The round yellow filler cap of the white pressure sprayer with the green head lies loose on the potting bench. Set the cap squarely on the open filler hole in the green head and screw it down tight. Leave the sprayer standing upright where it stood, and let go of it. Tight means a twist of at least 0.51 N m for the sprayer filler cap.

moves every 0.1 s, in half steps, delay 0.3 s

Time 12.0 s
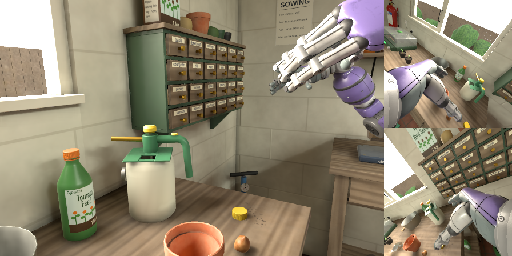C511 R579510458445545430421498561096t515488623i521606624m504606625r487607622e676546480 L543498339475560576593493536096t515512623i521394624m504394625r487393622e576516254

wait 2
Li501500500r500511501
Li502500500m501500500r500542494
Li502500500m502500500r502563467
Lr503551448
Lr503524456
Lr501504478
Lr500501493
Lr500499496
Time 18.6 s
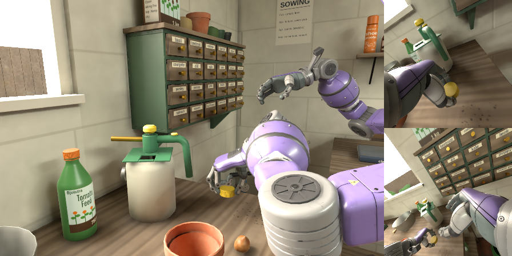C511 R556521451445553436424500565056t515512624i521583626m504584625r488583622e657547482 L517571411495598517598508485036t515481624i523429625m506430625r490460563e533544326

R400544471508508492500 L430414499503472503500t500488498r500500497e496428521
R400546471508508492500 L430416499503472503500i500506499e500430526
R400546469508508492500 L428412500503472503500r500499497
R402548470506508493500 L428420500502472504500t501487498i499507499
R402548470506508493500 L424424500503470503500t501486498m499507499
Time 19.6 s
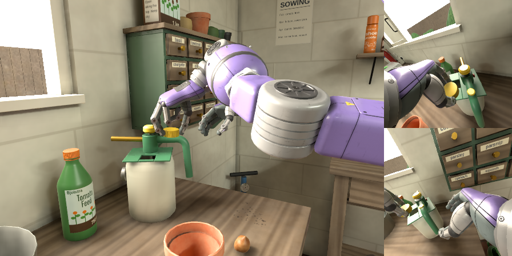C511 R509544437446567450432500573057t515511624i521583626m504583625r488583622e613550466 L480532411483597517594510533036t515481624i524430625m506431625r490458556e535514344

R473536479 L452486501502482504500
R486520487502502499500 L474492500
hold
L498502501499500503500
L498502501
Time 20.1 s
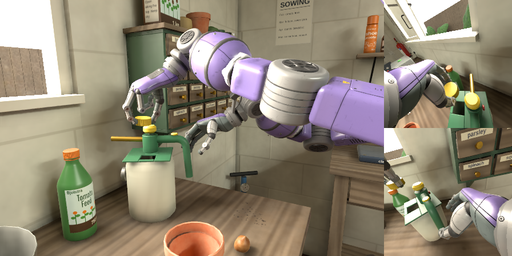C511 R499554430447571454434500575057t515511624i521583626m504583625r488583622e605553458 L466526411479597516586511549036t515481624i524430625m506431625r490457556e543507359

hold
hold
hold
R495510493t500506500i500495500m500494500r500494500 L502514499498500496500
R490520487t500511500i500489500m500489500r500489500 L504530500498500494500
R486528482t500512500i500488500m500488500r500488500 L506546499494500492500
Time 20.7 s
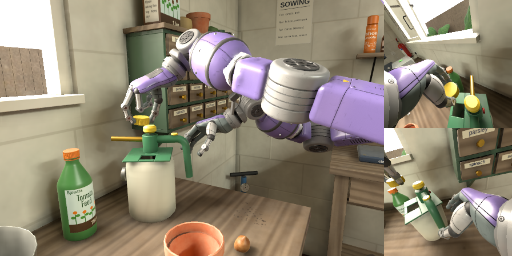C511 R499554430447571454434500575057t515511624i521583626m504583625r488583622e605553458 L466526411478596515586512549036t515481624i524430625m506431625r490457556e543508360

R485528480t500511500i500488500m500488500r500489500 L508554499493500490500
R486526482t500501500i500498500m500499500r500494500 L508558499493500490500
R489522485t500506499i500496499m500498499r500496500 L508560499496500491500
R491516489t500502500i500497500m500498500 L504552498
R494512492t500502500i500497500m500498500 L502540499
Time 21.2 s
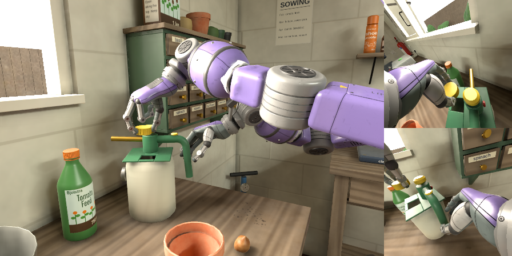C511 R496559427447571454434500575029t515524624i521569626m504569626r488569622e604555455 L467536411484598511587508549036t515481624i524430625m506431625r490457556e542513359

Rt500506498i500495499m500497499 L500528500
Rt500501500i500499500m500499500 L500520500
Rt500505499i500497499m500498499 L500514500
Rt501509498i500495499m500497500r500495500 L500510500
Rt501511497i500494498m500497499
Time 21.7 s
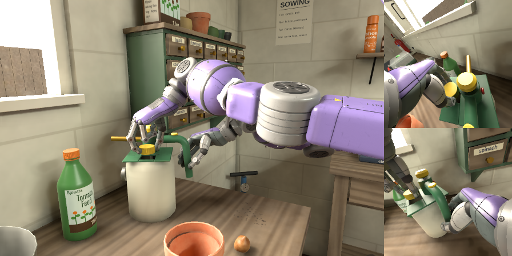C511 R494563425447571454434500575022t515529623i521564625m504567625r488567622e603556453 L468547410487599510587507549036t515481624i524430625m506431625r490457556e539518357

Rt500497501i500504501m500501501r500501500 L498504501498502501500
Rt499494502 L497504499497512499500
Rt499494502i500506502m500502501 L497504499497526499500
Rt500497500i500502500m500501500 L496504500492548497500
Rt500501500 L496504500486566497500
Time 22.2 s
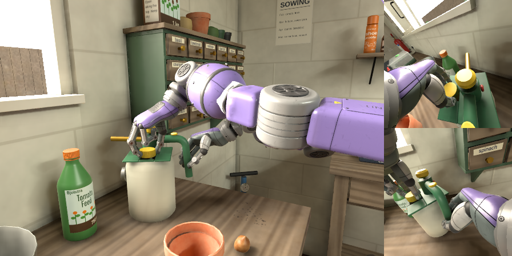C511 R495562425447571454434500575019t515530624i521563625m504565625r488564622e603556453 L468548411487599510588507548036t515481624i524430625m506431625r490457556e539519356

Ri500499500 L496504502483576496500
Rt500501500 L496504502482578499500
L498504501487578501500
L498504501494578501500
L497504499502568499500
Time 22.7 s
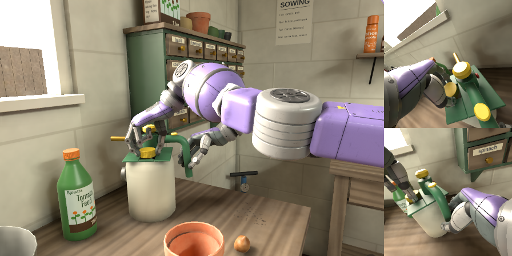C511 R494562425447571454434500576024t515527625i521567625m504567625r488567622e603556453 L468548411493600505600507500036t516481624i524430625m506431626r490457556e534520344

L497504497506554498500
L498504496504532498500t498484497i499507499
L499504498
hold
hold
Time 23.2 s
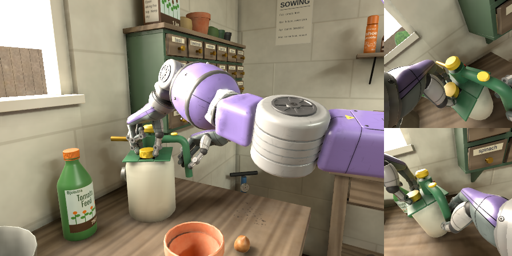C511 R494562425447571454434500575024t515527625i521566626m504567625r488567622e603556453 L468548411496600507584507446036t516481624i524429625m506431626r490457556e532522336

L499504498500498500500t499493499i500504500m500504499
L499504498498492501500t501500500i500501500m500501500
L499506498496478502500t500501500i500499500m500499500e499502513
L500506500494460502500t500502500i500498500m500499500
L503504501494444502500t500502500i500498500m500498500
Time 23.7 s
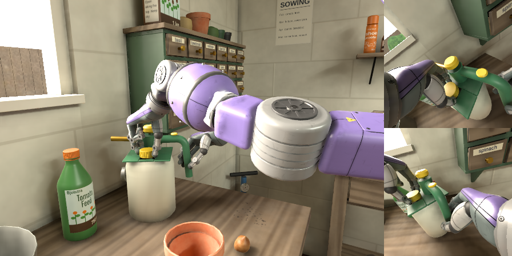C511 R494562425447571454434500575024t515527625i521566626m504567625r488567622e603556453 L468548411496600507584507446036t515481624i524429626m506430626r490457556e532523335

L502500504496434502500t501503500i500497500m500497500
L502500504500428500500t501504500m500497500
L501500502503428501500
L500500500510428502500t501503500i500499500
L501500497517430504500t501501500
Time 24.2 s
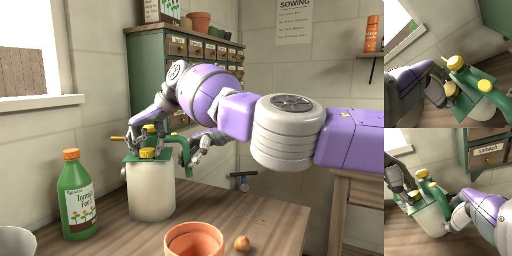C511 R494562425447571454434500576024t515527625i521566626m504567625r488567622e603556453 L468549411494600501599507492044t515485624i524425626m506426626r490457556e535520345

L501500497518440506500
L502500499516456506500
L502500499509476505500t500499500
Lt499498500m500496499r500502504
Lt499497500i500499500m500497499r500501505
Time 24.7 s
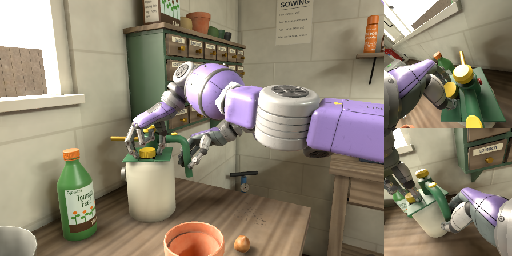C511 R494562425447571454434500575024t515527625i521566626m504567625r488567622e603556453 L468549411488599509589507545047t516487624i524424626m506426626r490457556e539518357

L500500500500500500500r500501505
Lr500501505
hold
Lt500497500i500503500m500503500r500501505
Lt500495500i500505500m500505500
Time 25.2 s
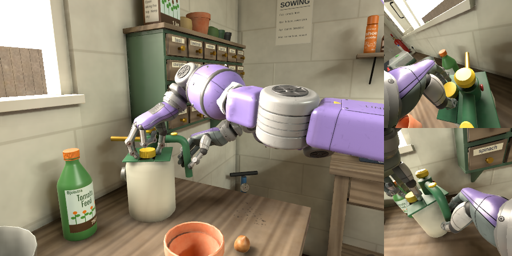C511 R494562425447571454434500575024t515527625i521566626m504567625r488567622e603556453 L468549411487599510587507549046t515484624i524423626m506423625r490459562e539518357

L498498501500502500500i500506500m500505500
Lt499501500i500506500m500505500
L498500501497504499500i500506500m500505500
L500500500497508497500t500501500i500501500m500505500
L501500502495514498500t500499500i500501500m500501500
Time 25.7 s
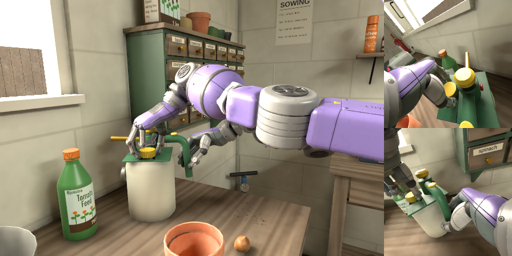C511 R494562425447571454434500575024t515527625i521566626m504567625r488567622e603556453 L468549411487599510587507548040t515483624i524428626m506428625r490460566e539518357

L501500502492524497500t500493499i499503499m500501499r500500499
L499502503487536495500t500488498i499507498m500504498r500500497
L499500503485550496500t500490499
L499500503486560497500r500500497
L501500502491566499500r500500497
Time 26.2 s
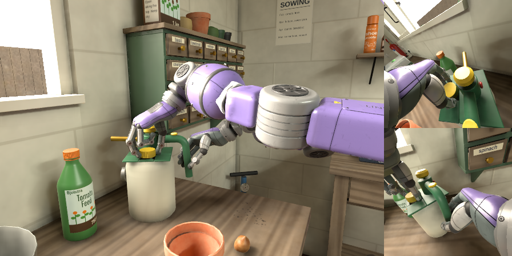C511 R494562425447571454434500575024t515527625i521566626m504567625r488567622e603556453 L468549411491599505594507532037t515483624i524430626m506430625r490459565e538518355

L500500500496568500500i499506499r500500497e479518440
L500500500500570500500r500500497
L499500498502568499500t500490499i499507499r500500497
L501500497504560498500t500489498m500505498
L499500498506548498500t499490499m500504499r500499497
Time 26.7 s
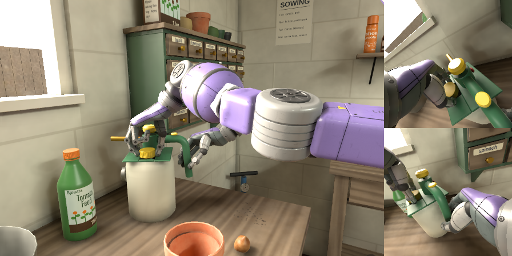C511 R494563425447571454434500575024t515527625i521566626m504567625r488567622e603557453 L468549411493600501598507482037t515482624i524430625m506431625r490459561e534521342

L499500498504528498500t499490498i499509498m500505498
Lt499488498m500506498
Lt499492499i499507499m500504499r499499499
Lt499491499
Lt499493499i499506499
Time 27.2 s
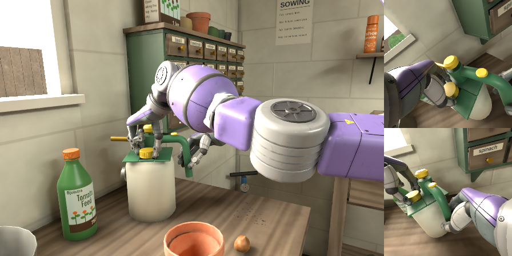C511 R494562425447571454434500575024t515527625i521566626m504567625r488567622e603556453 L468549411496600507583507445036t516482624i524430626m506431625r490458557e532523335

L499500498500498500500t500497499i500502499m500501499r501500500
L500500500500492500500t500501500i500500499m500500499
L502500499496476502500t500501500i500499500m500499500
L502500499494460502500t500502500i500498500m500498500r500501500
L501500502494444502500t500502500i500498500m500498500
L501500502498434501500t500503500i500497500m500497500
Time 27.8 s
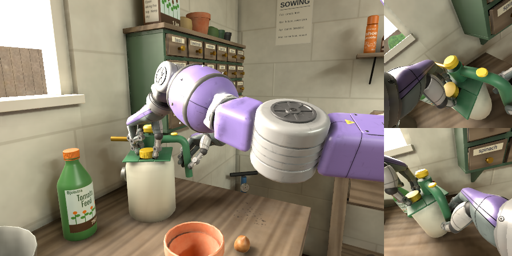C511 R494562425447571454434500575024t515527625i521566626m504567625r488567622e603556453 L468549411496600507585507448039t516483624i524429625m506429625r490458556e532523336

L501500502500428500500t500502500
L501500502503428501500t500501500i500498500m500498500r500500501
L501500502509428501500t500498500i500497500m500497500r500501505
L502500499517432504500r500501505
L503500497518442506500r500501505
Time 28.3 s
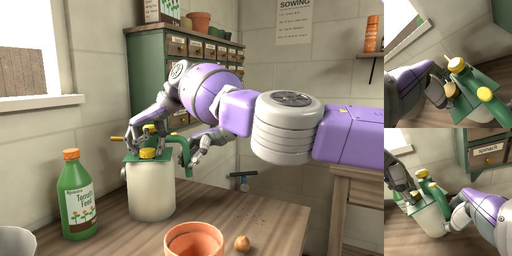C511 R494562425447571454434500576024t515527625i521566626m504567625r488567622e603556453 L468549411493600501600507505046t515486624i524425626m506426625r490459556e536519349

L503500497516456506500r500500504
L502500499509474505500r500500503
L500500500r500500502
L500502500500500500500r500500502
hold
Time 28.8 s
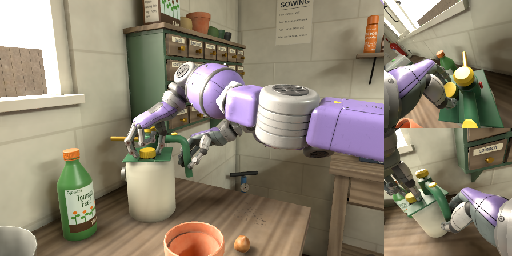C511 R494562425447571454434500575024t515527625i521566626m504567625r488567622e603556453 L468549411487599510588507548046t516484624i524423626m507423625r490460563e539518357

L500500500
Lt499497500i499503500m500503500r500500501
Lt499495500i499506500m500505500
Lm500505500
L497500499500502500500t500501500i500506500m500505500
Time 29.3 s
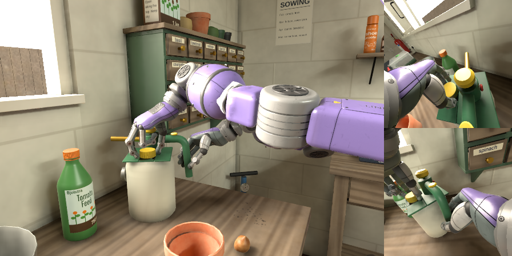C511 R494562425447571454434500575024t515527625i521566626m504567625r488567622e603556453 L468549411487599510587507549045t515484624i524423626m507424625r490460566e539518357

L497500499497506499500t500501500i500506500m500505500
L497500499497510497500i500506500m499500500
L500500500495514498500t500497500i500501500m500501500
L501502502490524498500t500491499i500502499m500502499r500500499
L499502503487536495500t500488498i500504498m500505498r500500497
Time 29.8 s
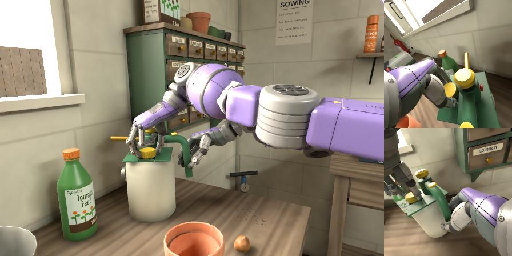C511 R494562425447571454434500575024t515527625i521566626m504567625r488567622e603556453 L468549411488599509589507545039t515484625i524431626m506430626r490460566e539518357

L499502503485550496500t499491499m500504499
L498500501486560497500t499491499i499505499m500504499r500500497
L500500500491566499500r500500497e476516443
L500500500496568500500t499490498i499506499m500505498r500500497
L499500498500568500500t499489498r500500497
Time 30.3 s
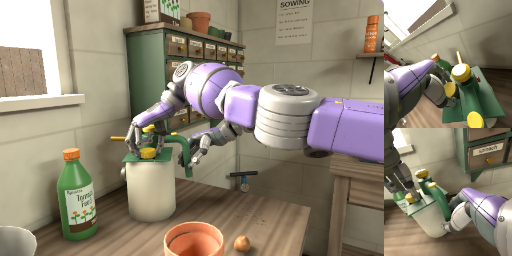C511 R494562425447571454434500575024t515527625i521566626m504567625r488567622e603556453 L468549411492600502598507517037t516482624i524431625m506430625r490460563e537518350

L499500498502568499500t498487498i499508499m500506498r500500497
L498500496504560498500
L498500496506548498500t498488498r500499498
L498500496506528498500r500499498
hold
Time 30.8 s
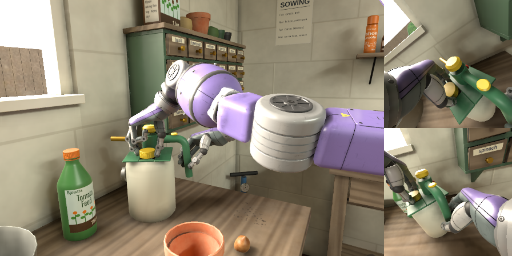C511 R494562425447571454434500575024t515527625i521566626m504567625r488567622e603557453 L468549411494600504589507456036t516481624i524430626m506430625r490460558e533522337

hold
L499500498500500500500r499499499
hold
hold
L499500498500498500500t499491499i500506499m500505499r500499500
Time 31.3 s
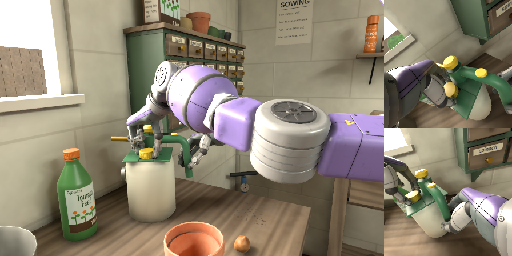C511 R494562425447571454434500575024t515527625i521566626m504567625r488567622e603557453 L468549411496600507583507445036t516482624i524430626m506430625r490459557e532524335

L499500498498492501500t500497500i500502500m500502500r501500500
L502500499496476502500t500501500i500499500m500499500
L503500501494460502500t500501500i499499500r500501500
L503500501496444500500t500502500i499498500m500498500
L500500500497434499500t500503500i499498500m500498500
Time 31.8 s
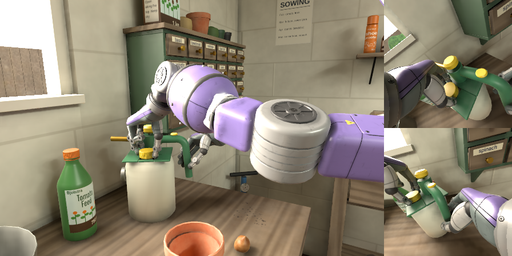C511 R494562425447571454434500575024t515527625i521566626m504567625r488567622e603557453 L468549411495600506585507448038t516482625i524430626m507429626r490457556e532523336

L500500500500428500500t500504500i500496500m500496500
L501500502503428501500t500502500
L503500501510428502500t500499500i500496500m500497500r500501503
L502500499517430504500
L501500497518442506500t500498500i500498499r500501505
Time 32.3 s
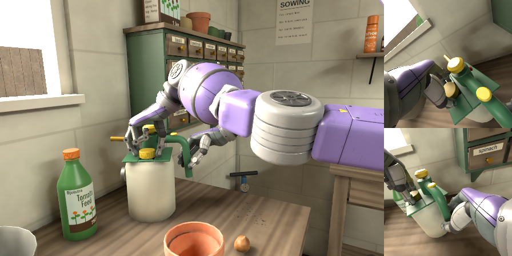C511 R494562425447571454434500576024t515527625i521566626m504567625r488567622e603557453 L468549411494600501600506498045t515486624i523425626m507425626r490458556e536519348

L501500497516456506500i500500499r500501506
L502500499509474505500r500500506
hold
Lr500500502
hold
